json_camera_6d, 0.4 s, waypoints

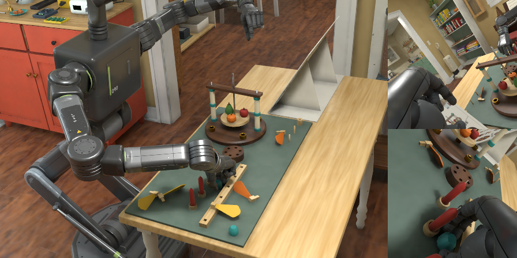R 75 167 1511, 12 81 57, 44 -56 70, 22, tips 15 27 124, 24 65 125, 6 63 125, -10 40 66, -21 39 60. L 217 -362 1912, 9 100 -1, -15 2 99, 15, tips 15 -26 124, 16 -68 125, 6 -44 74, -10 -40 66, -21 -39 60. Base. Camera 955, -8 -85 -52
{"right": {"position": [0.075, 0.167, 1.511], "rotation": [-0.889, -0.169, 0.426, 0.443, -0.557, 0.703], "gripper": 0.022, "thumb": [0.015, 0.027, 0.124], "index": [0.024, 0.065, 0.125], "middle": [0.006, 0.063, 0.125], "ring": [-0.010, 0.040, 0.066], "little": [-0.021, 0.039, 0.060]}, "left": {"position": [0.217, -0.362, 1.912], "rotation": [-0.985, 0.083, -0.150, -0.149, 0.020, 0.989], "gripper": 0.015, "thumb": [0.015, -0.026, 0.124], "index": [0.016, -0.068, 0.125], "middle": [0.006, -0.044, 0.074], "ring": [-0.010, -0.040, 0.066], "little": [-0.021, -0.039, 0.060]}, "base": [0.000, 0.000, 0.000]}

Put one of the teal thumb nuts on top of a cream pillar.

{"right": {"position": [0.074, 0.163, 1.508], "rotation": [-0.889, -0.169, 0.426, 0.443, -0.557, 0.703], "gripper": 0.006, "thumb": [0.016, 0.036, 0.122], "index": [0.023, 0.062, 0.124], "middle": [0.006, 0.060, 0.124], "ring": [-0.010, 0.040, 0.063], "little": [-0.021, 0.039, 0.057]}, "left": {"position": [0.218, -0.362, 1.912], "rotation": [-0.985, 0.084, -0.149, -0.148, 0.019, 0.989], "gripper": 0.014, "thumb": [0.015, -0.026, 0.124], "index": [0.015, -0.068, 0.125], "middle": [0.006, -0.044, 0.074], "ring": [-0.010, -0.040, 0.066], "little": [-0.021, -0.039, 0.059]}, "base": [0.000, 0.000, 0.000]}
